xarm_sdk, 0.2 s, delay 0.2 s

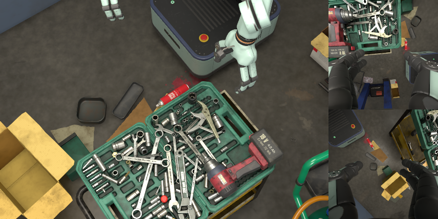R 617 192 960, -8 23 -97, 55 82 15, 104, tips 0 -67 177, 15 59 178, -15 59 178. L 470 635 961, 18 -1 -98, -4 -100 0, 104, tips 0 68 177, 15 -59 178, -15 -59 178. Camera 1031 1158 2329, -21 -36 -91, -82 57 -3
right.set_servo_cartesian([617.0, 192.0, 960.2, 171.3, -10.8, 147.9])
right.set_gripper_position(580)
right.move_thumb(0.0, -67.1, 176.6)
right.move_index(15.2, 59.3, 178.0)
right.move_middle(-15.2, 59.3, 178.0)
left.set_servo_cartesian([469.9, 634.9, 960.7, 179.8, -10.1, -2.0])
left.set_gripper_position(583)
left.move_thumb(0.0, 67.6, 177.1)
left.move_index(15.2, -59.3, 178.4)
left.move_middle(-15.2, -59.3, 178.4)

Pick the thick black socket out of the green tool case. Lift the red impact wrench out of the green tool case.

right.set_servo_cartesian([604.8, 268.3, 932.6, 169.0, -17.4, 132.6])
right.set_gripper_position(438)
right.move_thumb(0.0, -53.1, 176.6)
right.move_index(15.2, 47.6, 178.0)
right.move_middle(-15.2, 47.6, 178.0)
left.set_servo_cartesian([486.4, 687.3, 939.5, 180.2, -15.2, -3.1])
left.set_gripper_position(455)
left.move_thumb(0.0, 53.6, 177.1)
left.move_index(15.2, -48.7, 178.4)
left.move_middle(-15.2, -48.7, 178.4)
